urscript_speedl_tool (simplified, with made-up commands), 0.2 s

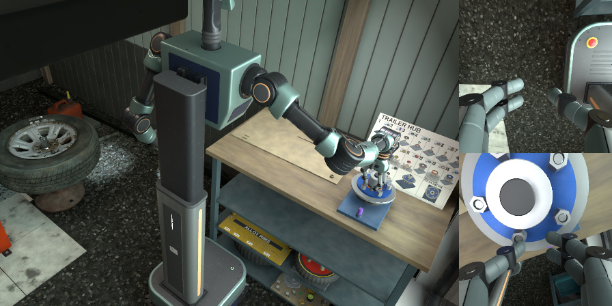R 640 1025 1141, 0 100 0, 54 0 -84, 25, tips 0 -21 145, 12 20 147, -12 20 146. L -262 1368 1477, -11 99 6, 73 12 -67, 30, tips 0 24 145, 12 -23 147, -12 -23 147. Base. Camera 2028, 4 62 79, 100 -6 0

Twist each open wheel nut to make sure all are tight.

right: speedl(in_tool([0.003, -0.073, 0.004, -0.01, 0.01, 1.07]), a=5)
right: rq_move(206)
right: set_thumb([0.000, 0.000, 0.000])
right: set_index([0.000, 0.000, 0.000])
right: set_middle([0.000, 0.000, 0.000])
left: speedl(in_tool([0.000, 0.000, 0.000, 0.00, 0.00, 0.00]), a=5)
left: rq_move(195)
left: set_thumb([0.000, 0.000, 0.000])
left: set_index([0.000, 0.000, 0.000])
left: set_middle([0.000, 0.000, 0.000])
set_base([0.000, 0.000, 0.00])
